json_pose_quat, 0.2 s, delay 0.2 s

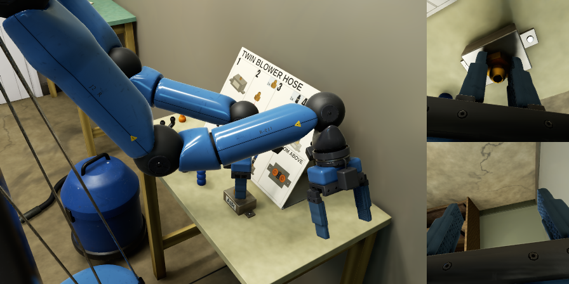R 570 -431 184, 4 -46 -89, 100 7 0, 94. L 493 -125 52, 0 0 -100, -45 -89 0, 28. Camera 118 -890 779, 30 77 -56, 93 -37 -1
{"right": {"position": [0.570, -0.431, 0.184], "rotation": [0.174, 0.661, 0.712, -0.161], "gripper": 0.094}, "left": {"position": [0.493, -0.125, 0.052], "rotation": [0.001, 0.972, -0.233, -0.002], "gripper": 0.028}}

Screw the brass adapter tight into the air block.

{"left": {"position": [0.492, -0.126, 0.053], "rotation": [0.002, 0.973, -0.232, -0.002], "gripper": 0.042}}
